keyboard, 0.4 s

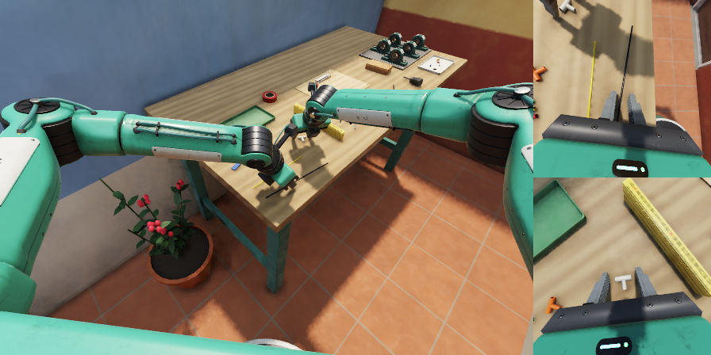R 122 527 668, -13 87 48, 97 0 26, 48. L 63 522 450, 41 86 29, 58 0 -82, 22. Camera 546, 0 75 66, 100 0 0

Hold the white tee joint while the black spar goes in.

R> f2 L> f6
